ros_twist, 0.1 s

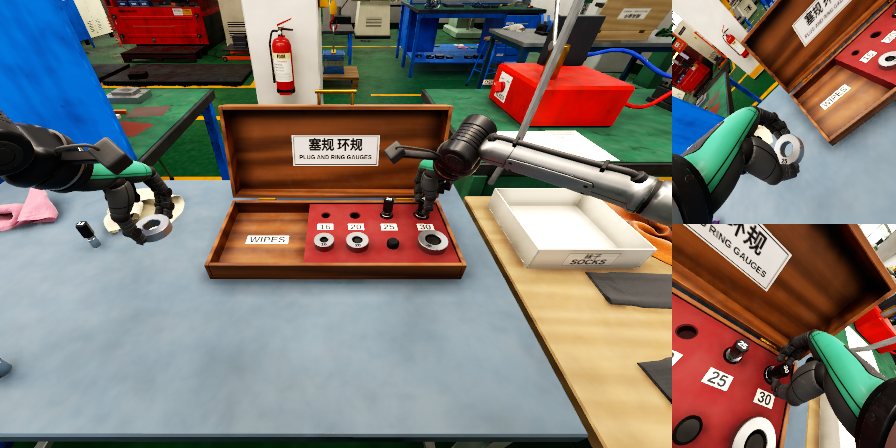R 658 -188 68, 3 -4 -100, 100 -7 3, 31, tips 15 24 124, 24 70 125, 6 70 125, -10 41 65, -22 39 59. L 505 293 144, 0 1 -100, -99 12 0, 44, tips 15 -16 124, 23 -74 126, 7 -75 126, -10 -42 56, -22 -42 51. Base. Head 0 33. Camera 150 0 450, 75 0 -66, 0 -100 0

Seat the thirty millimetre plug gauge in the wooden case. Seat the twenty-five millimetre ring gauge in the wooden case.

right_twist: {linear: {x: 0.001, y: 0.000, z: 0.026}, angular: {x: 0.00, y: 0.00, z: 0.00}}
right_gripper: {position: 0.031}
right_thumb: {thumb_x: 0.000, thumb_y: 0.000, thumb_z: 0.000}
right_index: {index_x: 0.000, index_y: 0.000, index_z: 0.000}
right_middle: {middle_x: 0.000, middle_y: 0.000, middle_z: 0.000}
right_ring: {ring_x: 0.000, ring_y: 0.000, ring_z: 0.000}
right_little: {little_x: 0.009, little_y: 0.000, little_z: -0.002}
left_twist: {linear: {x: 0.002, y: -0.024, z: -0.001}, angular: {x: 0.00, y: 0.00, z: 0.00}}
left_gripper: {position: 0.030}
left_thumb: {thumb_x: 0.000, thumb_y: 0.000, thumb_z: 0.000}
left_index: {index_x: 0.000, index_y: 0.000, index_z: 0.000}
left_middle: {middle_x: 0.000, middle_y: 0.000, middle_z: 0.000}
left_ring: {ring_x: 0.000, ring_y: 0.000, ring_z: 0.000}
left_little: {little_x: 0.000, little_y: 0.000, little_z: 0.000}
cmd_vel: {linear: {x: 0.000, y: 0.000}, angular: {z: 0.00}}
head: {pan: 0.00, tilt: 0.00}
